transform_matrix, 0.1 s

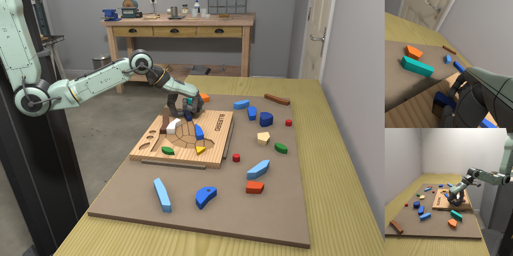R 296 438 36, 6 8 -100, 52 85 10, 11, tips 22 34 129, 24 75 130, 8 54 75, -13 51 67. Base. Camera 1062 -184 509, -68 57 -47, 66 75 -4
matrix: -0.855 0.516 0.056 0.296 0.519 0.851 0.080 0.438 -0.006 0.098 -0.995 0.036; gripper: 0.011; thumb: 0.022 0.034 0.129; index: 0.024 0.075 0.130; middle: 0.008 0.054 0.075; ring: -0.013 0.051 0.067
base: 0.000 0.000 0.000

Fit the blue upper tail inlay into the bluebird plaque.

matrix: -0.855 0.516 0.056 0.296 0.519 0.851 0.080 0.438 -0.006 0.098 -0.995 0.046; gripper: 0.024; thumb: 0.022 0.024 0.130; index: 0.022 0.087 0.130; middle: 0.008 0.051 0.084; ring: -0.013 0.048 0.075
